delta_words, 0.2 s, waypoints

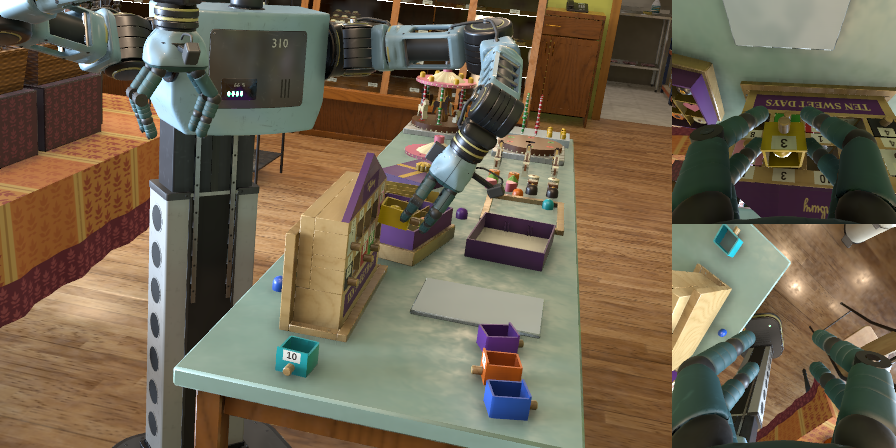R -205 266 1171, 0 100 0, -90 0 -43, 54, tips 19 -35 131, 19 35 131, -19 35 131, -19 -35 131. L 179 430 1369, -43 88 18, -26 7 -96, 30, tips 19 23 131, 19 -23 131, -19 -28 132, -19 28 132. Base. Camera 582, 3 32 95, 100 -9 0

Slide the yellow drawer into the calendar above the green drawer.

R right 0 tipaway 1 close 1t500500500i500500500m500501500r500500500 L left 2 up 1 near 1 tipnear 2 tipright 2 open 1t500500500i500500500m500541481r500459481 B500500500
